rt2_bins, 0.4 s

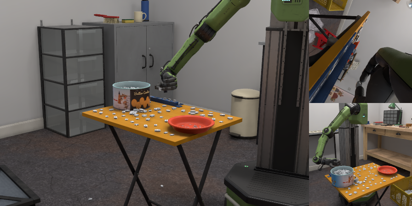R 235 -537 66, 96 -25 -11, 26 97 3, 3, tips 18 33 107, 18 59 108, 7 44 67, -10 42 59. Base. Camera 1870 223 444, -87 -42 -24, -43 90 1

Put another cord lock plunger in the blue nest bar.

0 128 128 125 127 127 129 255 128 128 128 128 128 128 128 128 128 128 128 128 128 128 128
